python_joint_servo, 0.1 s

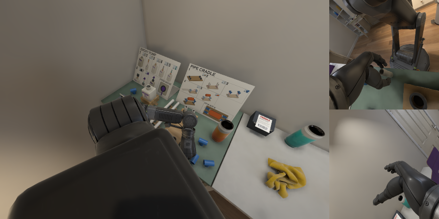R joints 43 23 1 134 26 -77 97, 479 -199 600, 66 75 0, 74 -66 15, 96, tips 15 -12 123, 21 106 124, 4 106 125, -13 107 122, -28 104 102. L joints 2 49 -31 117 78 -84 -84, 208 200 49, 0 0 -100, 52 85 0, 40, tips 14 -20 124, 24 -74 126, 6 -74 126, -10 -41 66, -21 -39 59. Torso joints 386. Base. Head 61 51. Camera 27 67 693, 30 55 -78, 88 -48 0
right.servo_j([0.746, 0.404, 0.016, 2.345, 0.459, -1.343, 1.697])
right.gripper.move(0.096)
right.move_thumb(0.015, -0.012, 0.123)
right.move_index(0.021, 0.106, 0.124)
right.move_middle(0.004, 0.106, 0.125)
right.move_ring(-0.013, 0.107, 0.122)
right.move_little(-0.028, 0.104, 0.102)
left.servo_j([0.032, 0.855, -0.534, 2.043, 1.367, -1.469, -1.465])
left.gripper.move(0.040)
left.move_thumb(0.014, -0.020, 0.124)
left.move_index(0.024, -0.074, 0.126)
left.move_middle(0.006, -0.074, 0.126)
left.move_ring(-0.010, -0.041, 0.066)
left.move_little(-0.021, -0.039, 0.059)
torso.move(0.386)
base.move(0.000, 0.000, 0.000)
head.move(1.072, 0.890)

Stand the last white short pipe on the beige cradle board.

left.servo_j([0.035, 0.853, -0.535, 2.042, 1.366, -1.470, -1.464])
left.gripper.move(0.037)
left.move_thumb(0.015, -0.023, 0.124)
left.move_index(0.024, -0.071, 0.126)
left.move_middle(0.006, -0.071, 0.126)
left.move_ring(-0.010, -0.040, 0.065)
left.move_little(-0.021, -0.039, 0.060)
